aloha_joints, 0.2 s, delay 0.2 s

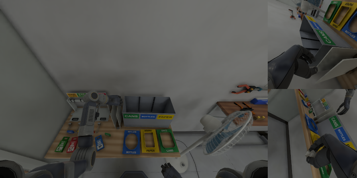R joints 18 -41 22 86 87 -63 -148, 190 -210 842, 44 0 -90, 55 79 27, 14, tips 16 27 125, 21 55 126, 4 57 126, -13 51 123, -28 51 109. L joints 10 28 -6 84 42 -85 -98, 568 137 1073, 52 0 -86, 0 100 0, 18, tips 15 -30 125, 21 -63 125, 4 -64 125, -12 -64 122, -27 -66 109. Torso joints 780. Base. Head 0 42. Camera 116 0 1648, 74 0 -67, 0 -100 0
[0.174, 0.495, -0.097, 1.465, 0.736, -1.486, -1.717, 0.19, 0.015, -0.030, 0.125, 0.021, -0.063, 0.125, 0.004, -0.064, 0.125, -0.012, -0.064, 0.122, -0.027, -0.066, 0.109, 0.313, -0.720, 0.381, 1.501, 1.515, -1.106, -2.589, 0.15, 0.016, 0.027, 0.125, 0.021, 0.055, 0.126, 0.004, 0.057, 0.126, -0.013, 0.051, 0.123, -0.028, 0.051, 0.109, 0.780, 0.000, 0.000, 0.000, 0.000, 0.734]

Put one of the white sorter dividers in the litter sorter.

[0.170, 0.434, -0.101, 1.393, 0.740, -1.384, -1.801, 0.19, 0.015, -0.030, 0.124, 0.021, -0.063, 0.125, 0.004, -0.063, 0.125, -0.012, -0.064, 0.122, -0.027, -0.066, 0.109, 0.313, -0.720, 0.381, 1.502, 1.515, -1.105, -2.588, 0.00, 0.015, 0.032, 0.124, 0.021, 0.053, 0.125, 0.004, 0.056, 0.126, -0.013, 0.049, 0.122, -0.028, 0.051, 0.109, 0.780, 0.000, 0.000, 0.000, -0.002, 0.732]
